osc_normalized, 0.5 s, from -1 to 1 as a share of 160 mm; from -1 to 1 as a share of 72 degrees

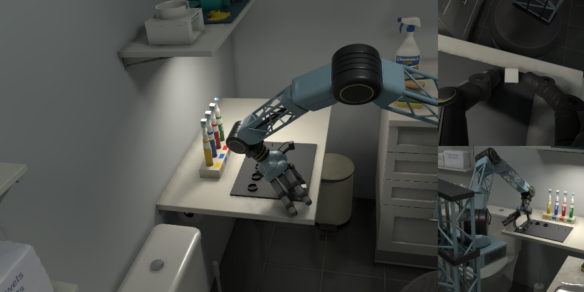R 598 197 864, -58 -33 -75, -52 85 3, 32, tips 0 -28 176, 30 124 157, 0 27 178, -30 124 157. Base. Camera 35 1268 1800, 55 -65 -52, -81 -58 -12

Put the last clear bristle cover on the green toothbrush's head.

[0.000, 0.000, 0.000, 0.000, 0.000, 0.000, 0.74, 0.000, 0.040, 0.000, 0.000, 0.000, 0.000, 0.000, -0.039, 0.001, 0.000, 0.000, 0.000, 0.000, 0.000, 0.000]
